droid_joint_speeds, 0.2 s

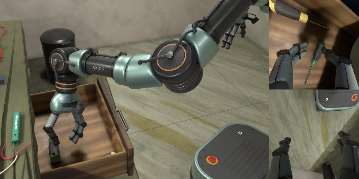R joints -13 0 126 0 -112 -90, 329 -237 79, 0 0 -100, 0 100 0, 126, tips 0 -75 146, 12 74 147, -12 74 147. L joints 2 53 73 34 -88 -108, 359 662 62, -18 29 -94, 13 95 27, 37, tips 0 27 145, 12 -26 146, -12 -27 147. Torso joints 542. Camera -224 958 693, 57 -57 -59, -70 -71 0

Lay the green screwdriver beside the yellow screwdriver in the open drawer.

[0.00, 0.00, 0.00, 0.00, 0.00, 0.00, 0.00, 0.000, 0.000, 0.000, 0.000, 0.000, 0.000, 0.000, 0.000, 0.000, 0.05, 0.03, -0.11, 0.07, 0.28, -0.78, 0.71, 0.000, 0.000, 0.000, 0.000, 0.000, 0.000, 0.000, 0.000, 0.000, 0.000]
